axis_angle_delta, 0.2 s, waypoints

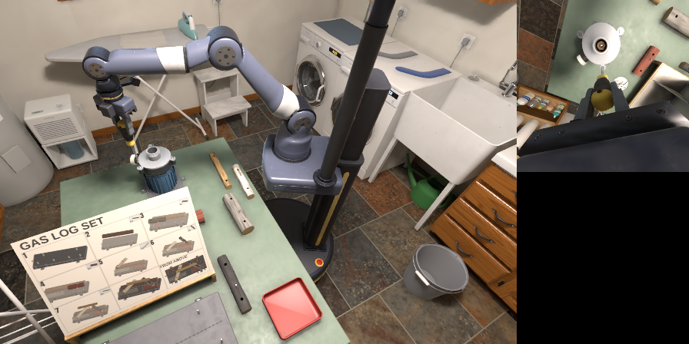R 639 152 1135, 0 0 -100, -95 31 0, 31. Base. Camera 197 848 1724, 0 -68 -74, -100 -4 5

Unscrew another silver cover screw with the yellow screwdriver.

position: 0.0 0.1 0.0; rotation: 0.00 0.00 -1.00 29.5; gripper: 2.2
